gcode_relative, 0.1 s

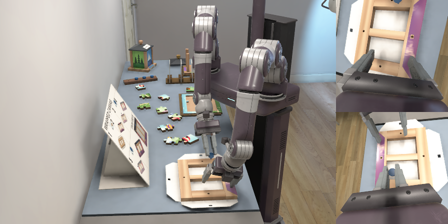R 331 151 884, 29 58 -76, 89 -45 0, 19. L 403 271 849, -6 -51 -86, -80 54 -26, 94. Base. Camera 1219 1126 1692, -52 -74 -43, -81 59 -3

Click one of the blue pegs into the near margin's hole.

T1 G91 G1 X-2.5 Y11.8 Z-4.4 A0.1 B-0.2 C0.8 S0.0
T2 G91 G1 X0.0 Y0.5 Z-0.1 A0.0 B0.0 C0.0 S94.0
